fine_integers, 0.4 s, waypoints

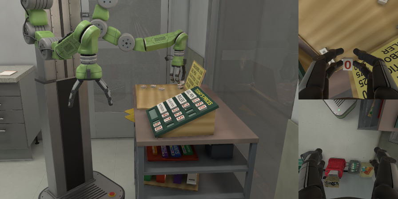R 494 -229 210, 0 0 -100, 61 80 0, 126, tips 18 -74 147, 18 74 147, -18 74 147, -18 -74 147. L 340 504 130, -1 0 -100, -18 98 0, 22, tips 18 20 147, 18 -19 146, -18 -20 147, -18 20 146. Base. Camera 1356 -819 565, -65 69 -32, 73 69 1
49376,-22913,21037,-10043,-29752,43,12610,1842,-7385,14667,1842,7367,14673,-1842,7367,14673,-1842,-7367,14673,34039,50437,12960,2824,-31175,-43,2242,1841,1952,14654,1842,-1889,14641,-1842,-2045,14690,-1842,1962,14640,0,0,0

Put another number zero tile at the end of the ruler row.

49384,-22905,21033,-10042,-29755,43,12610,1842,-7381,14669,1842,7362,14675,-1842,7362,14675,-1842,-7362,14675,41435,43139,15206,-5978,-31381,-1878,2240,1841,2008,14646,1842,-1916,14646,-1842,-1516,14556,-1842,1596,14522,-2,12,2
